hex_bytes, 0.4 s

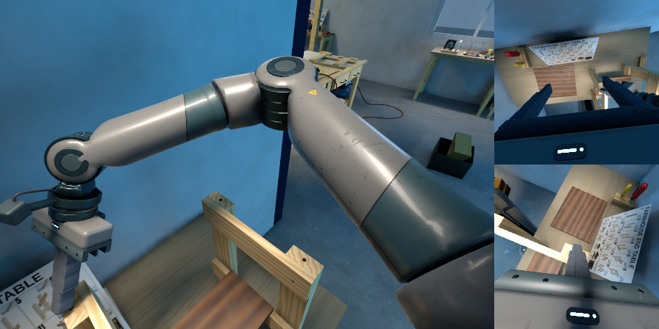R -313 437 181, -24 86 -45, -89 0 46, 0. L -507 200 187, 0 100 0, 66 0 75, 128. Base. Head -18 37. Camera 923, 0 61 79, 100 0 0

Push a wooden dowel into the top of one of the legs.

7A08415FC78B7F38C9D9F8097FD804800800800000800800800800800
